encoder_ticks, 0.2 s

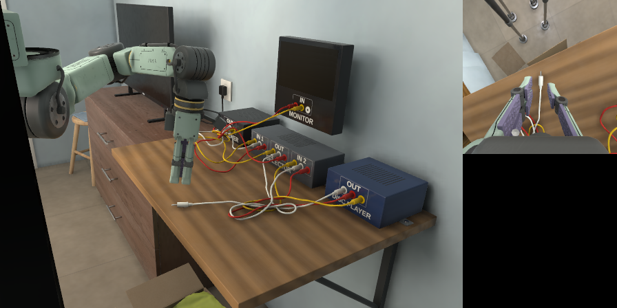R joints -53 94 77 137 -110 -97 122, 497 -82 90, -14 2 -99, 47 88 -5, 28. Torso joints 619. Base. Camera 148 -783 458, 53 76 -38, 83 -56 2
1442,3118,2927,3612,793,940,3437,28,619,0,0,2048

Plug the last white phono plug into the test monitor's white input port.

1453,3104,2956,3605,824,947,3445,20,619,0,0,2048
